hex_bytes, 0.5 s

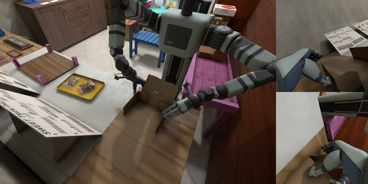R 38 551 503, 23 69 -68, 76 31 57, 75, tips 15 -6 104, 17 81 106, 3 81 105, -11 82 102. L 146 494 347, -74 67 -5, 48 58 66, 72, tips 5 3 104, 17 -82 105, 3 -82 105, -10 -83 102. Base. Camera 1380, 2 73 69, 100 -3 0

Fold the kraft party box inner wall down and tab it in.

81A7F07EE7777C676F4237D982D7F980080080080080080080080080081C86D7BD86B79576C1A585E8037FC800800800800800800800800800800800800
